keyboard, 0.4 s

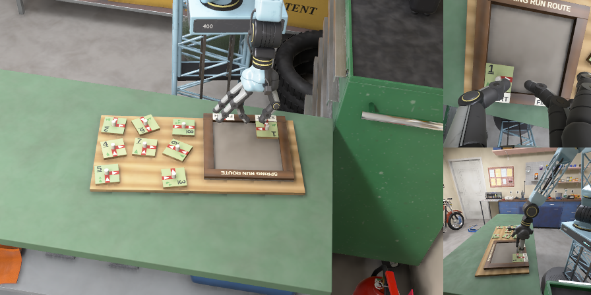R 196 1242 1301, -2 96 -27, -99 -5 -11, 27, tips 0 -26 176, 30 118 162, 0 25 178, -30 119 162. Base. Camera 1320, 5 73 68, 100 -7 0

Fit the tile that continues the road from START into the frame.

> a112 s4 q1 z2 index 0 2 -1 ring 0 3 -3
